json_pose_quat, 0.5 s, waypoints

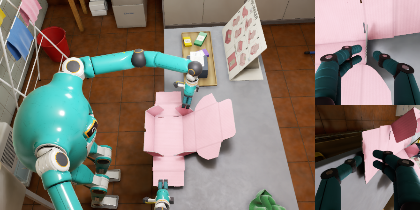R 495 -259 53, -1 71 -70, 0 70 71, 20, tips 0 -19 146, 12 18 147, -12 18 146. L 612 165 100, -16 -18 -97, 17 96 -20, 21, tips 0 19 146, 12 -19 147, -12 -19 147. Base. Camera 570 -673 1386, -7 54 -84, 100 2 -7
{"right": {"position": [0.495, -0.259, 0.053], "rotation": [0.003, 0.004, -0.923, -0.385], "gripper": 0.020, "thumb": [0.000, -0.019, 0.146], "index": [0.012, 0.018, 0.147], "middle": [-0.012, 0.018, 0.146]}, "left": {"position": [0.612, 0.165, 0.100], "rotation": [0.074, -0.095, -0.988, 0.096], "gripper": 0.021, "thumb": [0.000, 0.019, 0.146], "index": [0.012, -0.019, 0.147], "middle": [-0.012, -0.019, 0.147]}, "base": [0.000, 0.000, 0.000]}

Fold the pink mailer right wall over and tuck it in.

{"right": {"position": [0.495, -0.259, 0.054], "thumb": [0.000, -0.019, 0.145], "index": [0.012, 0.018, 0.146]}, "left": {"position": [0.606, 0.158, 0.067], "rotation": [0.072, -0.096, -0.988, 0.101], "gripper": 0.002, "thumb": [0.000, 0.008, 0.146], "index": [0.012, -0.010, 0.147], "middle": [-0.012, -0.010, 0.147]}}
